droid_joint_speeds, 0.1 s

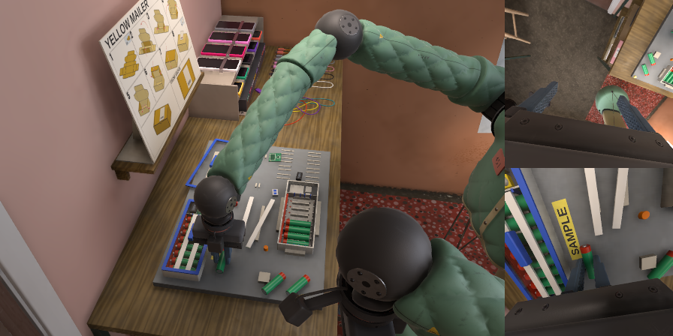R joints 115 -1 -126 73 -52 67 156, 851 189 39, 0 0 -100, -99 13 0, 17. L joints 146 72 -121 104 111 -108 31, 630 536 325, 0 0 -100, 0 -100 0, 110. Torso joints 490. Camera 741 786 865, 4 -74 -67, -100 -4 -2

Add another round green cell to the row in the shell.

[0.12, 0.03, 0.06, 0.03, 0.03, 0.10, -0.04, 0.87, 0.00, 0.00, 0.00, 0.00, 0.00, 0.00, 0.00, 0.00, 0.001]
